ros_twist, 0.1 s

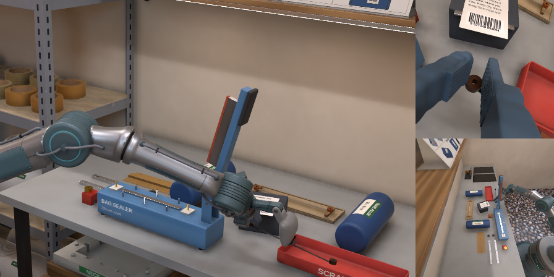R 358 -733 98, 79 -5 -62, -4 -100 2, 15. Base. Camera -1103 -1044 854, 90 27 -34, 31 -95 4

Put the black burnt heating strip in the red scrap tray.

twist: {linear: {x: 0.009, y: -0.004, z: -0.004}, angular: {x: -0.01, y: -0.03, z: 0.00}}
gripper: {position: 0.000}
cmd_vel: {linear: {x: 0.000, y: 0.000}, angular: {z: 0.00}}
